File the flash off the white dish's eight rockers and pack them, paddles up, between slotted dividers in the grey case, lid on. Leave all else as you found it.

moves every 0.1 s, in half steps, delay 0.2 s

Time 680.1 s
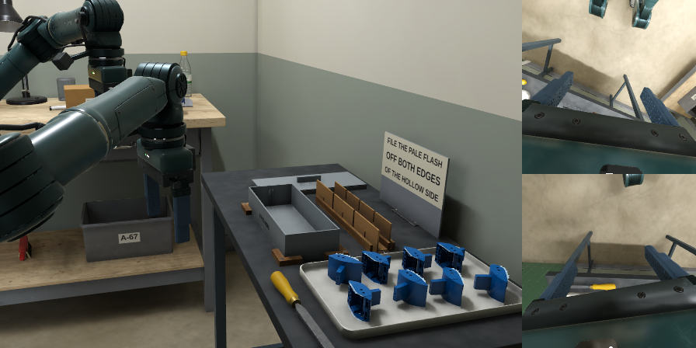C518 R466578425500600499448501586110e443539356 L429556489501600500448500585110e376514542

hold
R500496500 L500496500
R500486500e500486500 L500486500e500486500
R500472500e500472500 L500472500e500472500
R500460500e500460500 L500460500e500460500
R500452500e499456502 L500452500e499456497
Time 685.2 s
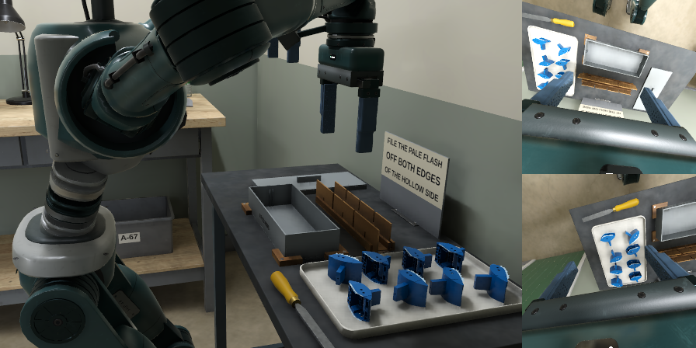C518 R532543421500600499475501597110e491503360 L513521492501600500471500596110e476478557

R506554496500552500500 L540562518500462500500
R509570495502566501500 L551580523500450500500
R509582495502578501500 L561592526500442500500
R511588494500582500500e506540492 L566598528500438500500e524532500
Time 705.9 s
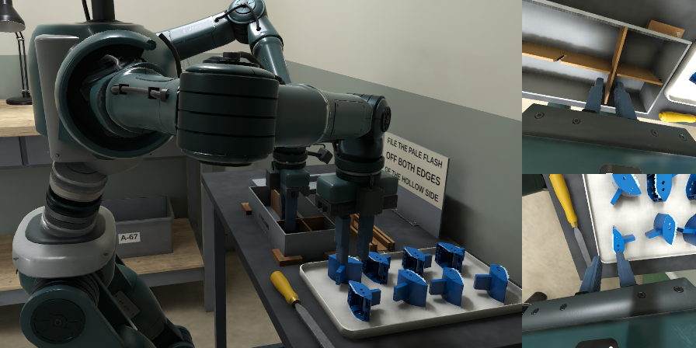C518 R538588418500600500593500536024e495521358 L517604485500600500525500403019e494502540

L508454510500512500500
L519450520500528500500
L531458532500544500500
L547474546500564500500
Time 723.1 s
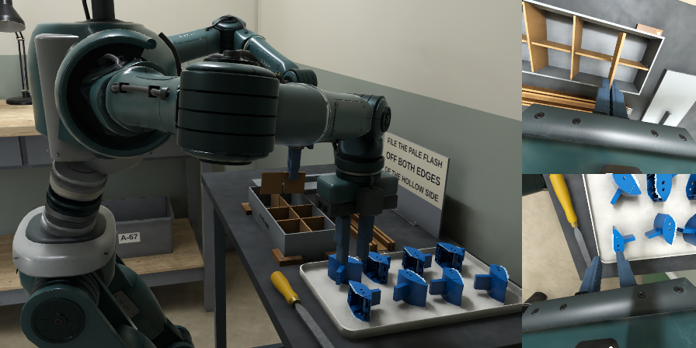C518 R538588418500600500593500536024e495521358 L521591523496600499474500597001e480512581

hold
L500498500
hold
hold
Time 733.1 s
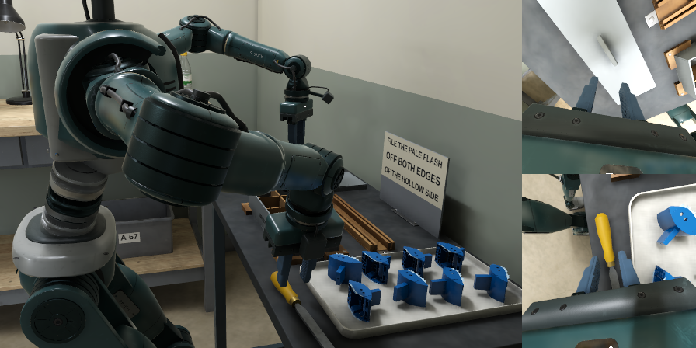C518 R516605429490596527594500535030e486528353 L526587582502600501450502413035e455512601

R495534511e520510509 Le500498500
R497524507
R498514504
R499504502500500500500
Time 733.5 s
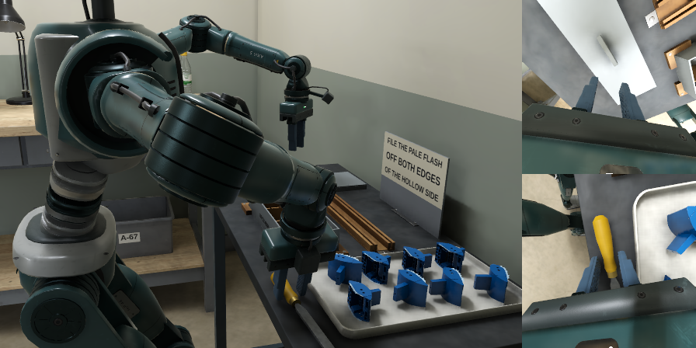C518 R515613431491596526594500535030e490530355 L526587582502600501450502413035e455512601

R500502500
hold
R500500500500500500470
hold
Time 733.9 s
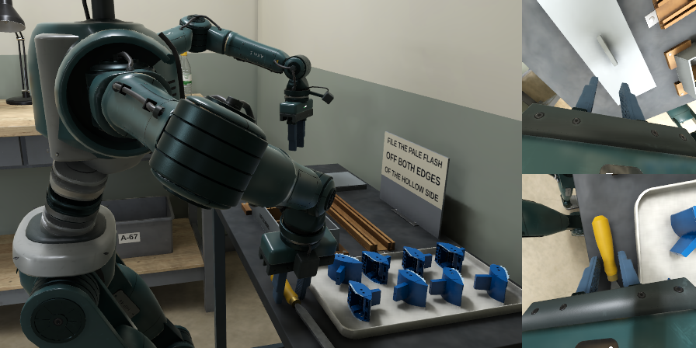C518 R515613431491596526594500535030e491530355 L526587582502600501450502413035e455512601

hold
hold
hold
hold
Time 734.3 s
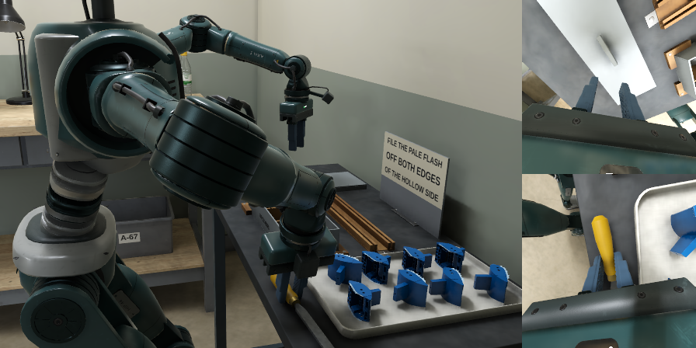C518 R515613431491596526594500535018e491530355 L526587582502600501450502413035e455512601

R500486500
R500468500
R501446503
R503430508
R508422526
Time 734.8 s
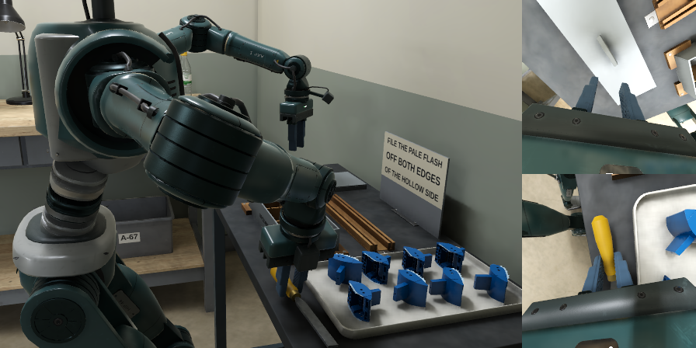C518 R515607431491596526594500534018e488529354 L526587582502600501450502413035e455512601

R513430548501500498500
R519450577501502498500
R525470598503502497500e593472565
R530486613503502497500e603472583
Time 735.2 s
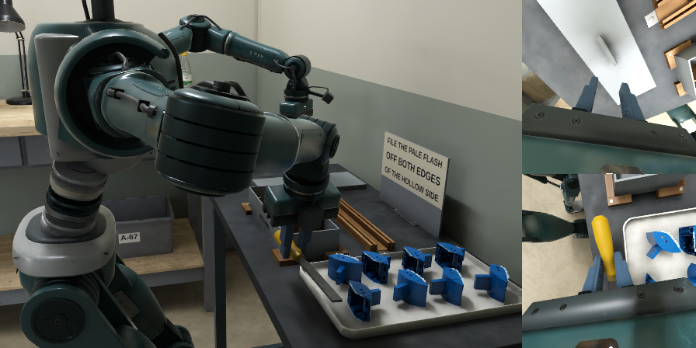C518 R517594439492596526594499534018e491527355 L526587582502600501450502413035e455512601

R531492620503502497500e601474597
R529496623503502497500e591482604
R532496622504502495500e576488608
R531496624504502495500e564492609
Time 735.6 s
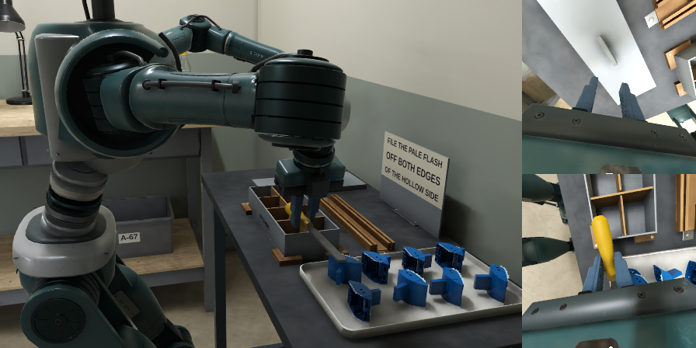C518 R524591465494596528594496533018e516521378 L526587582502600501450502413035e455512601

R532494622504504495500e552496612
R532494621504504495500e541500611
R533496623504502495500e532502612
R533496623504502495500e522502614
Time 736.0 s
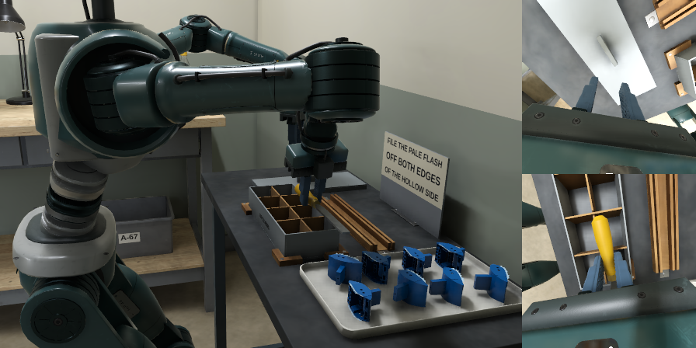C518 R530590491498595530595493530018e528519402 L526587582502600501450502413035e455512601

R534496622504502495500
R534496622504504495500
R533500619504504495500
R530508602504502495500
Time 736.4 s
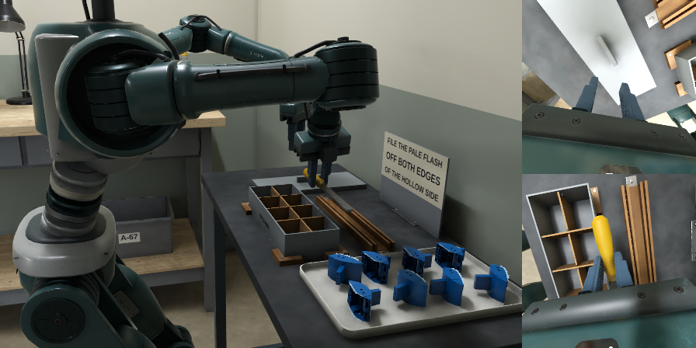C518 R536589517501595532595489529018e531521426 L526587582502600501450502413035e455512601

R526520587504502495500
R519538559
R514554537
R509560513
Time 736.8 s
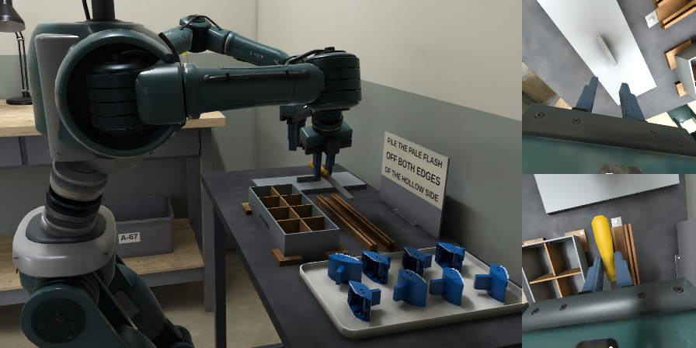C518 R541592536503594534595487527018e528526444 L526587582502600501450502413035e455512601

R505556503501500498500
R501542498
R500528500
R500512500
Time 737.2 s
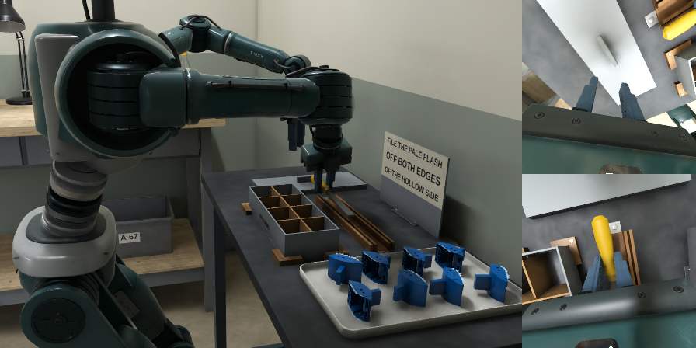C518 R542604538504594534595486527018e527533447 L526587582502600501450502413035e455512601

R501504498
hold
hold
R502500501
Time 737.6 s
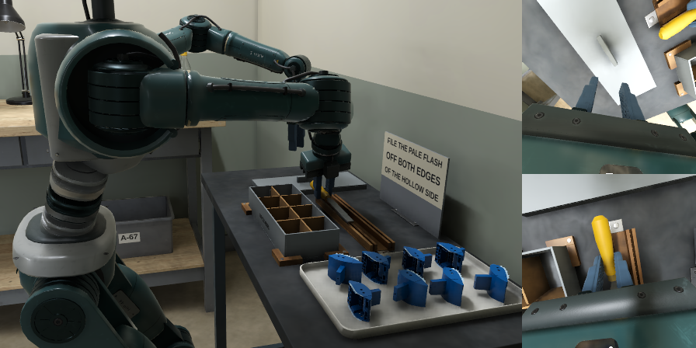C518 R542605538504594534595486527018e527534448 L526587582502600501450502413035e455512601

R504502502499502502500
R504504502497502503500
R504504502497502503500
R504502502497502503500
R504502502
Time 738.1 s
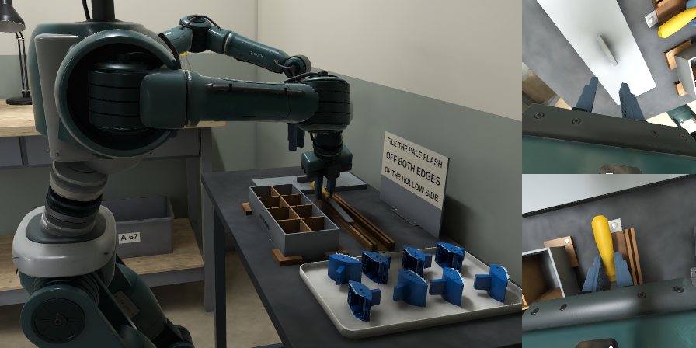C518 R543606538503594533596487527018e526535449 L526587582502600501450502413035e455512601

hold
hold
hold
R500500500499500502512
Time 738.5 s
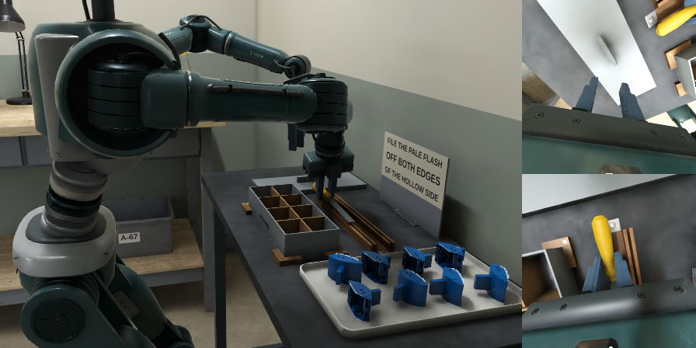C518 R543606538503595532596489526018e526535450 L526587582502600501450502413035e455512601

hold
hold
hold
R499496497 L502500496502496501500
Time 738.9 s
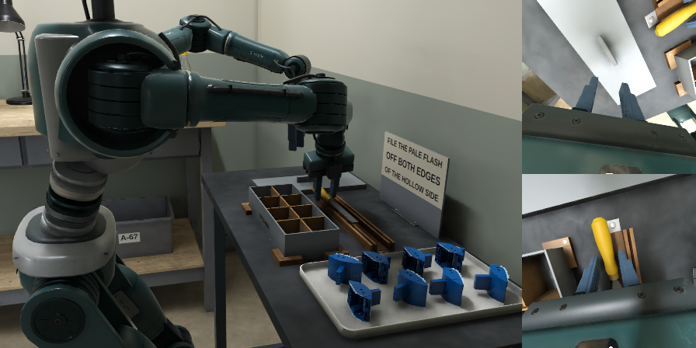C518 R543606538502595531596489526030e526535450 L526587582502600501450502413035e455512601

R500486496 L503502493501486503500
R501468494 L506504483500472504500
R500450491 L509508476501458507500
R499438482499494497500 L513510466502442510500
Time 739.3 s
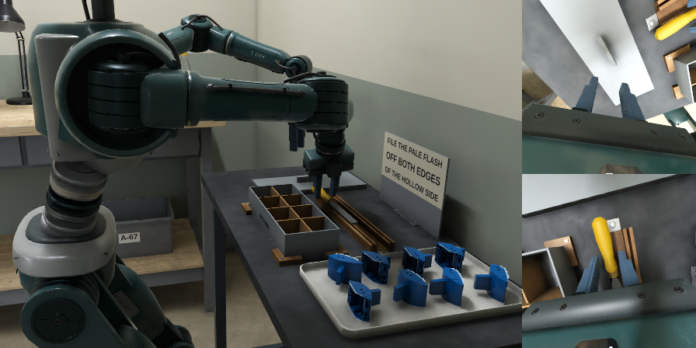C518 R543603537502595531596490526030e526533449 L527588580500600501459501409035e457512600

R498434466496482498500 L517512459503430512500e548494467
R496442446493466497500 L517512453500422513500e550496464
R496458423487452494500 L518512451498418514500e547502464
R492478402484436491500 L518514451496416514500
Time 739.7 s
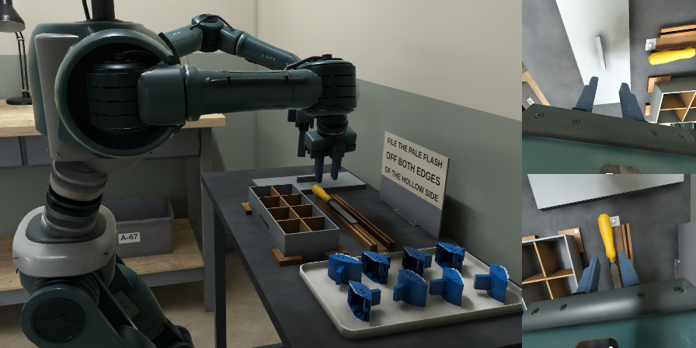C518 R543590530500596529592489538030e529526442 L530590572492600501506501400035e467511594

R491492386484424488500 L519512454494418513500
R492504375484418488500 L517514453492418512500
R491506371485416484500e500484410 L518512451492418512500
R491508372487416481494e493482404 L518514451491416509500
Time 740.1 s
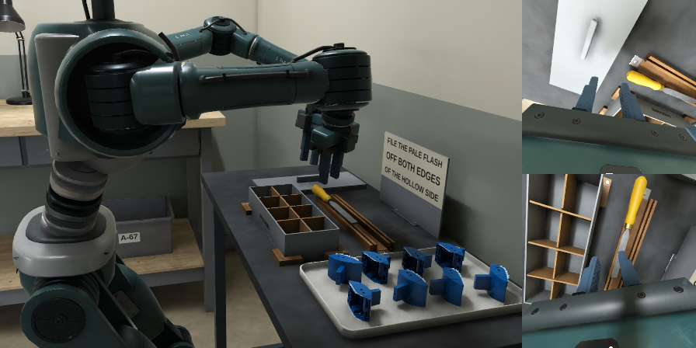C518 R541588508496599516560490579030e531522426 L534593562486598489561500421035e474514588

R491508372490416480500e486484401 L521512450489416506500
R491508372492416479500 L520514452487416505500
R491506377495418478500 L519512454487418505500
R491504377499418478500 L516512457488424503500
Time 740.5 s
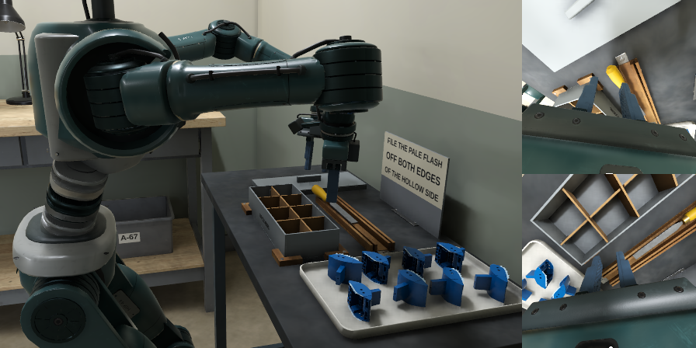C518 R539589481503600508503492600024e528519404 L538596551492596474595499470035e476516587

R491506377501418478500 L515510463488434501500
R493506382505422480500 L512508470491448500500
R494508389507426481500 L509504480496464500500
R494510403506434483500 L505502489497480501500e503488495
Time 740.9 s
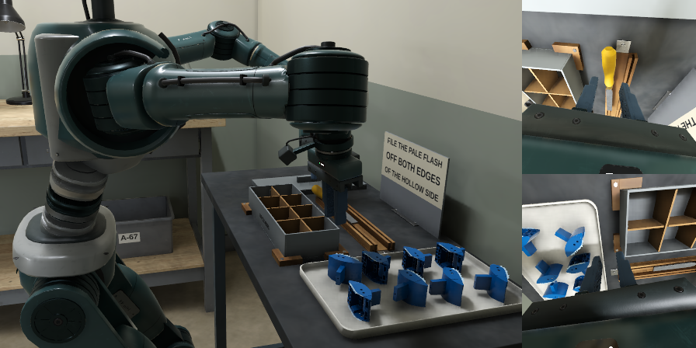C518 R537590456512598513447495585024e515521377 L542598543506594466599500517035e474515588

R494512422506448487500 L502500496498492499500
R496514446504464491500
R498514471503480495500
R500510487501490498500 L500500500
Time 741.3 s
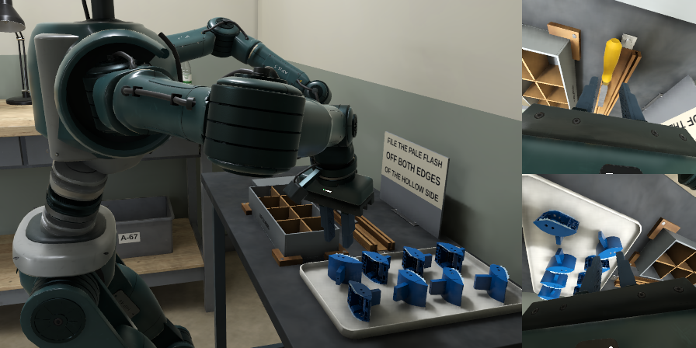C518 R536593439514596523419498558024e498526359 L542598542510593465596500526035e474514588

hold
R501502498
hold
R500500500
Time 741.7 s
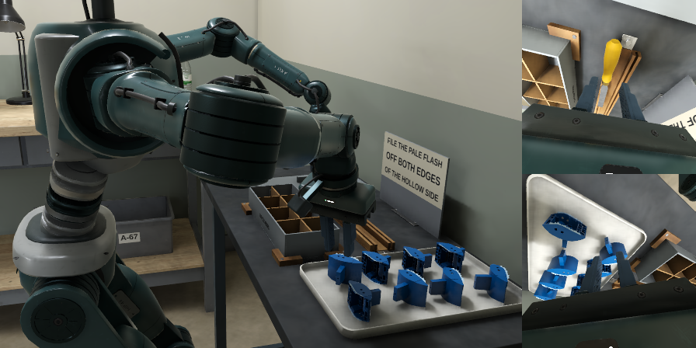C518 R536594437513596524416498554024e496526358 L542598542510593465597500526035e474514588

L501504498500500500494
L499512497500498500500
L500522496500496500500
L499532493498494499500
L500536491
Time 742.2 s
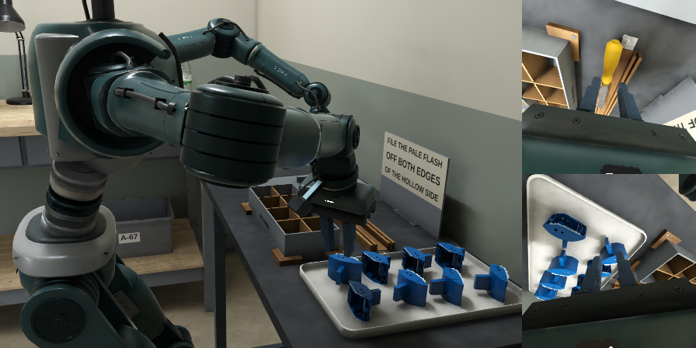C518 R536594437513596524416498554024e496526358 L542601541510593465596500527029e475515587

L501536489497496501500
L502528492
L501518494
L501508498
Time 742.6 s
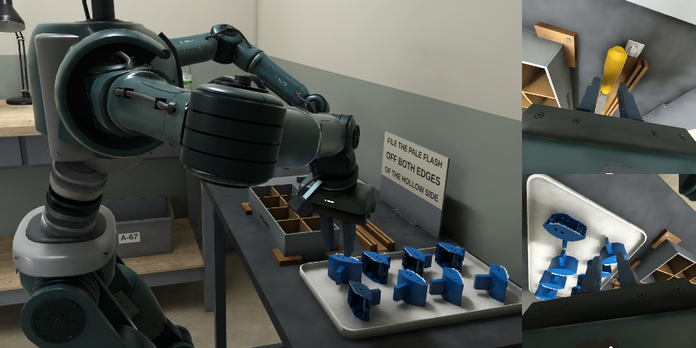C518 R536594437513596524416498554024e496526358 L542608539511593464595500530029e477519586

hold
hold
L500500500500500500470
hold
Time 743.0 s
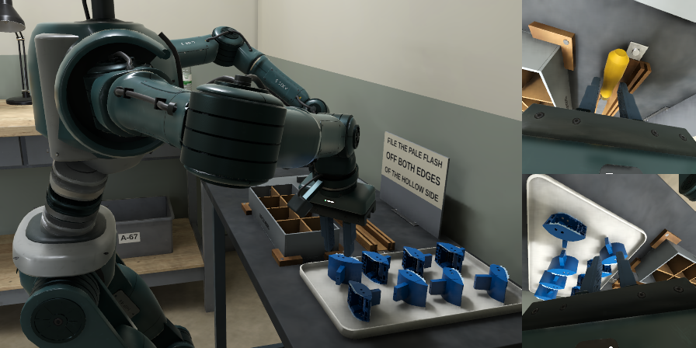C518 R536594437513596524416498554024e496526358 L542609539511593464595500530029e477519586

hold
hold
hold
hold
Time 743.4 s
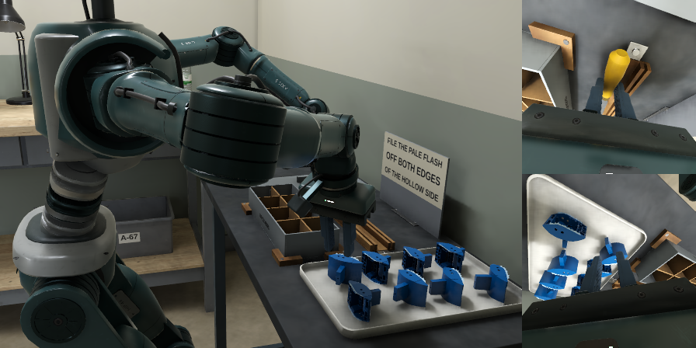C518 R536594437513596524416498554024e496526358 L542609539511593464595500530018e477519586

L500502500503504495500
L500504500507508490500
L499508502508510488500
L499510502
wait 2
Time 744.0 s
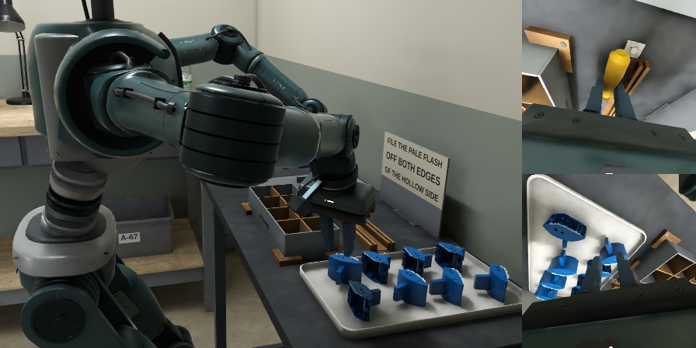C518 R536594437514596524416498554024e496526358 L542609539516593466597493525018e477518586

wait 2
R501510503501500498495
R501520503
R502536505502500496500
R504548506503500495500e511506505
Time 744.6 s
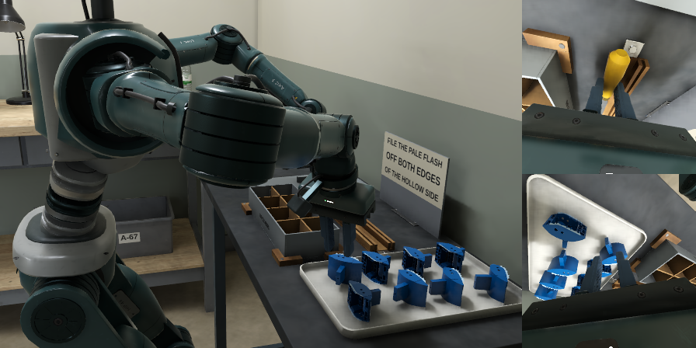C518 R536595437514596524416499554019e496527358 L542609539516593466597493525018e476518587

R505554509e517506510
R507550510502500496500e520506514 L499508502
R505538509
R504524506
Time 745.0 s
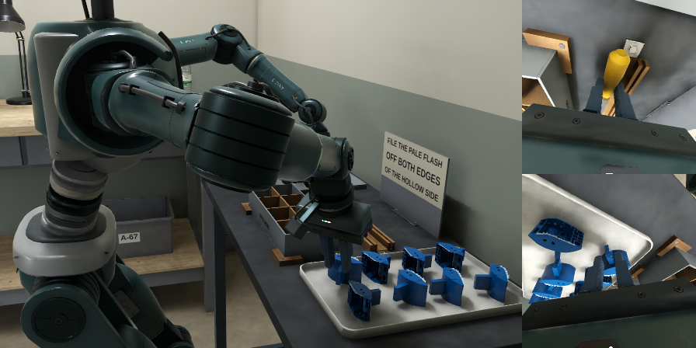C518 R537605439517595525416501554019e499528361 L542609539516593466597492525018e476518587

R503512503
hold
L499510502
R500500500500500500481
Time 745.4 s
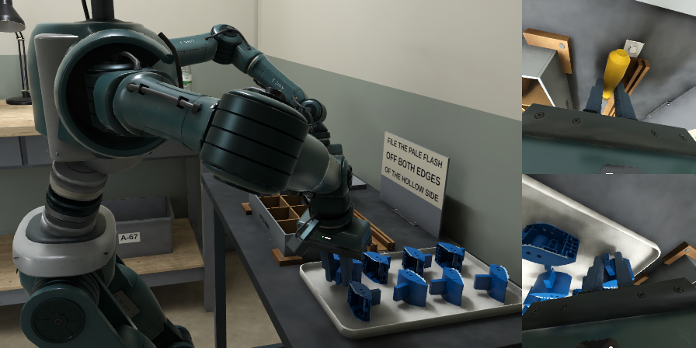C518 R537610440518595526416501554019e501529362 L542609539516593466597493525018e477518587

hold
hold
R502500501
hold
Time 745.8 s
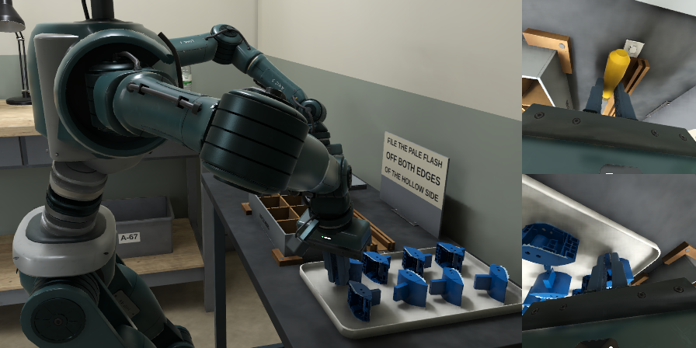C518 R537610440518595526416501554007e501529362 L542609539516593466597493525018e477518587

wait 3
R502500501
hold
hold
R502490501
R502476501
R502458501
